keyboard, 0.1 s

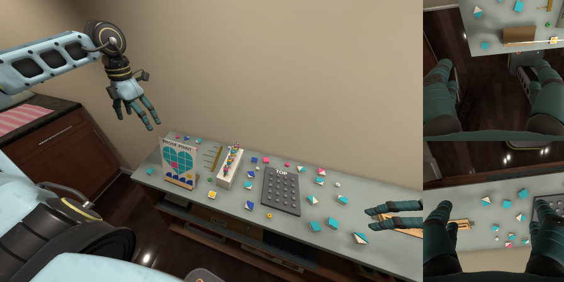R 451 379 98, 0 100 0, -90 0 44, 112, tips 19 -66 131, 19 66 131, -19 66 131, -19 -66 131. L -245 279 405, 0 100 0, 90 0 -44, 112, tips 19 66 131, 19 -66 131, -19 -66 131, -19 66 131. Base. Head 26 43. Camera 589, 0 69 73, 100 0 0

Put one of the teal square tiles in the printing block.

B 13 8 2.1
